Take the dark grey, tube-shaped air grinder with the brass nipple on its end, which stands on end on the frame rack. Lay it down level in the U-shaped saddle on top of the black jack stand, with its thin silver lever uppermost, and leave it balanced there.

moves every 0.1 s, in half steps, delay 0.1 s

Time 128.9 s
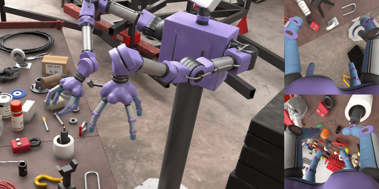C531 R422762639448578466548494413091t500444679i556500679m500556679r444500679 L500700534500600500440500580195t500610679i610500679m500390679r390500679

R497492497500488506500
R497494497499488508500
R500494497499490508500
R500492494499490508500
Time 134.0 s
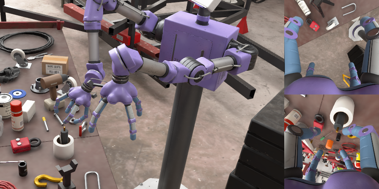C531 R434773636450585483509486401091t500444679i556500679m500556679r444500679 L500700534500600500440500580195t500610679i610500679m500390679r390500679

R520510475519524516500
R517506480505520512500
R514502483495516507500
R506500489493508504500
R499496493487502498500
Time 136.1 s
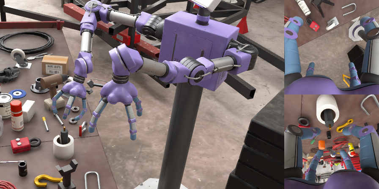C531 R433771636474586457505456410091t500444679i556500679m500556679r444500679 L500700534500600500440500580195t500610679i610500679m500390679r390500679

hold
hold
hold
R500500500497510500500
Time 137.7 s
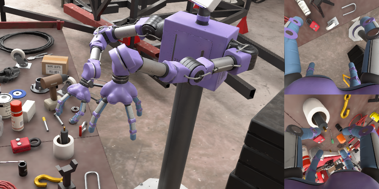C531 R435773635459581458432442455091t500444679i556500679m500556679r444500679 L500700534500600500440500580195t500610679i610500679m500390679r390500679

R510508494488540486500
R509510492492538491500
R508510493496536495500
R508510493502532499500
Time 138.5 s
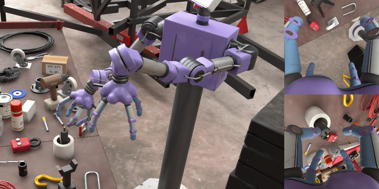C531 R438776633447583479417445493091t500444679i556500679m500556679r444500679 L500700534500600500440500580195t500610679i610500679m500390679r390500679

R506506492517524504500
R505506493520522504500
R505504496518518503500
R505502496514514501500
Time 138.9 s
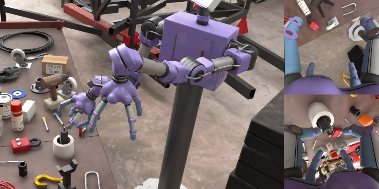C531 R439777632444583498417444499091t500444679i556500679m500556679r444500679 L500700534500600500440500580195t500610679i610500679m500390679r390500679

R502502499510508502500
R500500500506506500500
R499500498
hold
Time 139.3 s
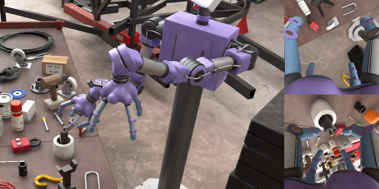C531 R439777632444583504417444501091t500444679i556500679m500556679r444500679 L500700534500600500440500580195t500610679i610500679m500390679r390500679

hold
R500502500t500501500i499500500m500499500r501500500
R497508500t500505500i495500500m500495500r505500500
R494518500501500502500
R486532499506500500500t500505500i495500500m500495500r505500500
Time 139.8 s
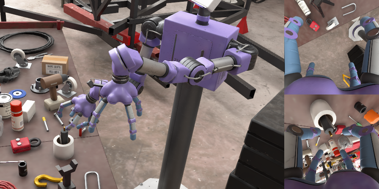C531 R439779632444583505417444500084t500448679i552500679m500552679r448500679 L500700534500600500440500580195t500610679i610500679m500390679r390500679

R480546499507502499500t500505500i495500500m500495500r505500500
R477552498508502501500i495500500m500495500r505500500
R479554500508502501500t500504500i495500500m500495500r505500500
R484550500t500504500i495500500m500495500r505500500
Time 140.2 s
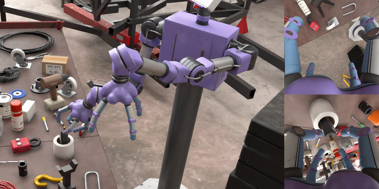C531 R434790632444582511417444498074t500453679i547500679m500547679r453500679 L500700534500600500440500580195t500610679i610500679m500390679r390500679

R487544500502500499500t500504500i495500500m500495500r505500500
R493536501t500504500i495500500m500495500r505500500
R496528501500500500500t500504500i495500500m500495500r505500500
R498520501t500504500i495500500m500495500r505500500
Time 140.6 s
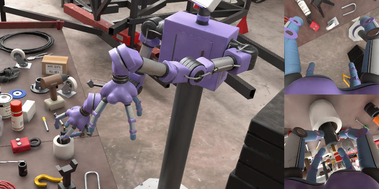C531 R432798632445582512417445498063t500458679i541500679m500541679r459500679 L500700534500600500440500580195t500610679i610500679m500390679r390500679

R500512500t500504500i495500500m500495500r505500500
Rt500504500i495500500m500495500r505500500
Rt500504500i495500500m500495500r505500500
R500500500t500504500i495500500m500495500r505500500
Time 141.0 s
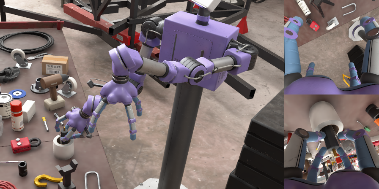C531 R432799632445582512417444498054t500463679i536500679m500536679r464500679 L500700534500600500440500580195t500610679i610500679m500390679r390500679

Rt500504500i495500500m500495500r505500500
Rt500504500i495500500m500495500r505500500
Rt500504500i495500500m500495500r505500500
Rt500499500i495500500m500499500r505500500
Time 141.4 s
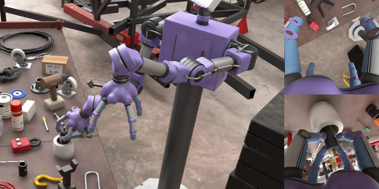C531 R432799632445582512417444498045t500467679i531500679m500532679r469500679 L500700534500600500440500580195t500610679i610500679m500390679r390500679

Ri495500500m500500499r505500500
Ri495500500r505500500
Rt500501500i498500499m500497499r502500499
Rt500510496i487500493m500485494r513500493
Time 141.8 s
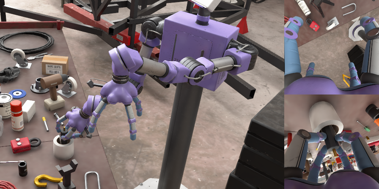C531 R432799632445582512417444498047t500465679i527500680m500532679r473500680 L500700534500600500440500580195t500610679i610500679m500390679r390500679

Rt500518492i476500486m500473487r524500486
Rt500522489i469500481m500468482r531500481
R500500500t500520490
Rt500518491m500473484r530501481
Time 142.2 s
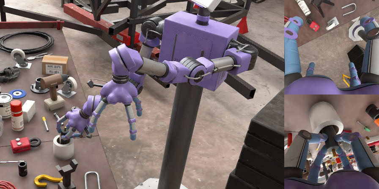C531 R432799632445583512417445498035t500471677i525499678m500526677r475499678 L500700534500600500440500580195t500610679i610500679m500390679r390500679

Ri470501481m500474485
hold
R501492502r530502482
R504482502
R506460500
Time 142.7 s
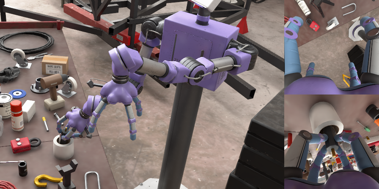C531 R433799632445583512417445498035t500471677i525499678m500525677r475499678 L500700534500600500440500580195t500610679i610500679m500390679r390500679

R511438501
R517412501
R520396504
R517390496497498500500
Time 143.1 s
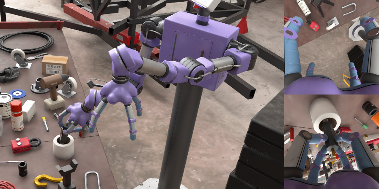C531 R436782633445582511417444498035t500471677i525499678m500525677r475499678 L500700534500600500440500580195t500610679i610500679m500390679r390500679

R514394483493492501500
R511400467486486502500
R508412454479478500500
R505422445474474501500
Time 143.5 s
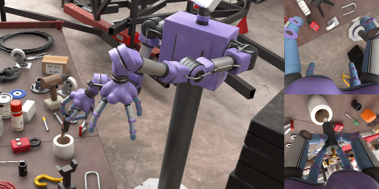C531 R438764627444583500417444496034t500471677i525499678m500525677r475499678 L500700534500600500440500580195t500610679i610500679m500390679r390500679

R503426442476472502500
R503428439476472502500
R503430439476470502500
R506436439474470501500t500517491i469500481m499475486r530503482
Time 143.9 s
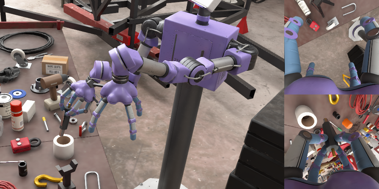C531 R439747613446579472420441488034t500471677i525499678m500525677r475499678 L500700534500600500440500580195t500610679i610500679m500390679r390500679

R506436437474468501500
R506442437476468500500
R503446436477468498500
R505452438478468496500
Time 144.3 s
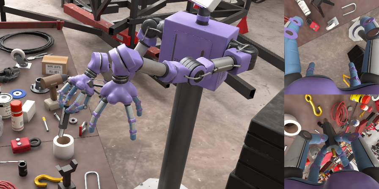C531 R440736600454574451423439481034t500471677i525499678m500525677r475499678 L500700534500600500440500580195t500610679i610500679m500390679r390500679

R505456438478468493500
R505462438478468490500
R505464438478468490500
R506468439477468491500
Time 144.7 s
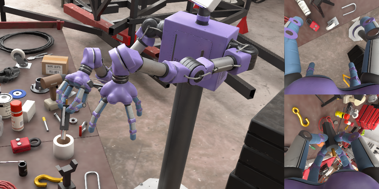C531 R442726585474566430425440472034t500471677i525499678m500525677r475499678 L500700534500600500440500580195t500610679i610500679m500390679r390500679

R506472442475470490500
R505474445474470488500
R504476446474472488500
R504478446472474489500
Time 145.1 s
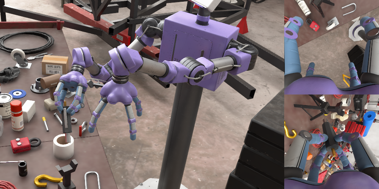C531 R444721574493556418427441466034t500471677i525499678m500525677r475499678 L500700534500600500440500580195t500610679i610500679m500390679r390500679

R501484446471474491500
R500490445468476491500
R499496443468478491500
R499506443467480489500
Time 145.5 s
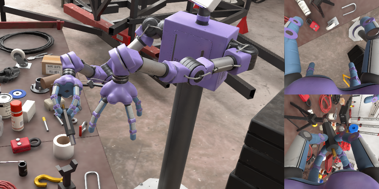C531 R445718560514536408430438465034t500471677i525499678m501525677r475499678 L500700534500600500440500580195t500610679i610500679m500390679r390500679

R499516440465484490500
R499528438467486492500
R500534436467490492500
R502540435468494493500i468501480
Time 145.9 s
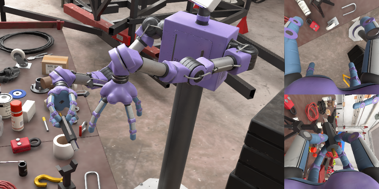C531 R446721549526516405430435470034t500471677i525499678m501526677r475499678 L500700534500600500440500580195t500610679i610500679m500390679r390500679

R505546435468498493500
R507546438471502494500
R507546444475504495500
R506538452479506497500
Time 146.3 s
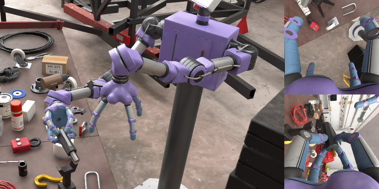C531 R447730534527492404428433485034t500471677i525499678m500526677r475499678 L500700534500600500440500580195t500610679i610500679m500390679r390500679

R506534461485508497500
R505524472490506498500
R504514483493504498500
R502506490
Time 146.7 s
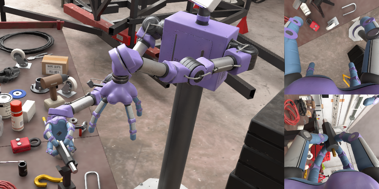C531 R447735528524484404427433493034t500471677i525499678m500526677r475499678 L500700534500600500440500580195t500610679i610500679m500390679r390500679

Rm498476487
hold
hold
R501500502499500498500
R502502499
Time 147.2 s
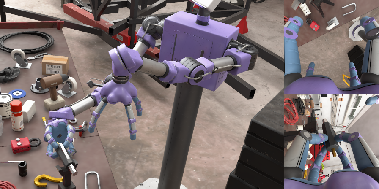C531 R447736528523484404426433494034t500471677i525500678m500526677r475499678 L500700534500600500440500580195t500610679i610500679m500390679r390500679

R500506497499498498500
R500508497497494497500
R499510498497492497500
R499508498497492497500
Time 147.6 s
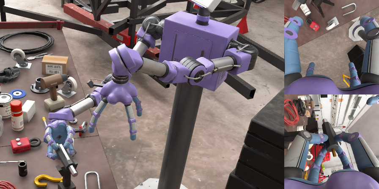C531 R448738527525483405426434492034t500471677i525500678m500526677r475499678 L500700534500600500440500580195t500610679i610500679m500390679r390500679

R499510498500492497500
R500510500
R500508500499498498500
R500508500
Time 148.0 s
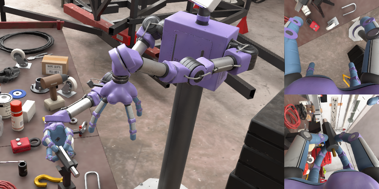C531 R448740527529483406425435489034t500471677i525500678m500526677r475499678 L500700534500600500440500580195t500610679i610500679m500390679r390500679

R500506500
R500508500
R500510500
R500498500
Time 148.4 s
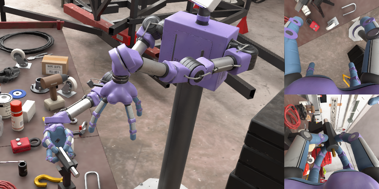C531 R447741527530481406425435489034t500472677i525500678m500526677r475500678 L500700534500600500440500580195t500610679i610500679m500390679r390500679

hold
Rt500515492i468500479m498475486r531502481
hold
hold
Rr530502482
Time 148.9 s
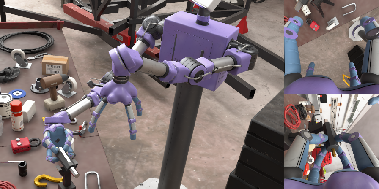C531 R447741527529482406425435489034t500472677i525500678m500526677r475500678 L500700534500600500440500580195t500610679i610500679m500390679r390500679

R500500500t500514493i471500482m499477488r527502484
Rt500506497i486500493m499489495r513501494
Rt500499500i501500500m500501500r499500500
Rt500497500i502500500m500502500r498500500
Rt500496500i504500500m500504500r496500500
Rt500486501i517500500m500515500r484500500
R500500500501500502500t500484501i518500500m500516500r481500499
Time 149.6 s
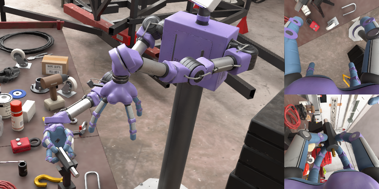C531 R447741527529482406425435489041t500468677i528500678m500529678r471500678 L500700534500600500440500580195t500610679i610500679m500390679r390500679

Rt500491501i513500500m500512501r486500500
R500502500t500498501i505500501r495500501
Rm500502501
hold
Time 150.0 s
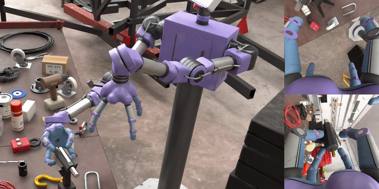C531 R447741527530482406425434489067t500456679i544500679m500543679r456500679 L500700534500600500440500580195t500610679i610500679m500390679r390500679

R498500504
R494500511
R484500524
R476500537
